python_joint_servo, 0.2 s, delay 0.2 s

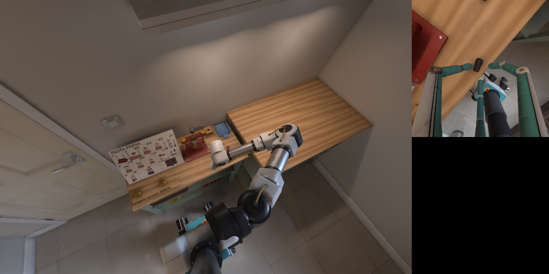R joints 81 65 -124 130 55 -66 -112, 376 -290 72, 1 -6 -100, -99 -13 0, 45, tips 0 -29 200, 25 14 199, -25 15 199. Torso joints 464. Camera 37 -40 1212, 44 -21 -87, -44 -90 0
arm.servo_j([1.413, 1.133, -2.166, 2.272, 0.958, -1.143, -1.946])
arm.gripper.move(0.045)
arm.move_thumb(0.000, -0.029, 0.200)
arm.move_index(0.025, 0.014, 0.199)
arm.move_middle(-0.025, 0.015, 0.199)
torso.move(0.464)

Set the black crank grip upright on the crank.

arm.servo_j([1.332, 1.119, -2.136, 2.233, 0.902, -1.117, -2.103])
arm.move_thumb(0.000, -0.028, 0.199)
arm.move_middle(-0.025, 0.014, 0.199)
